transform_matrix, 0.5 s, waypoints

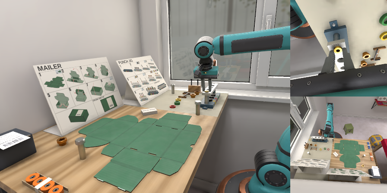R 371 -65 99, -2 -32 -95, 100 -5 0, 20. Camera 228 881 331, 46 -85 -27, -89 -46 -7
matrix: 0.042 0.999 -0.017 0.371 0.946 -0.045 -0.321 -0.065 -0.322 -0.002 -0.947 0.099; gripper: 0.020

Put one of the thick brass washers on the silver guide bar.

matrix: 0.043 0.999 -0.017 0.371 0.946 -0.046 -0.321 -0.066 -0.322 -0.002 -0.947 0.097; gripper: 0.036
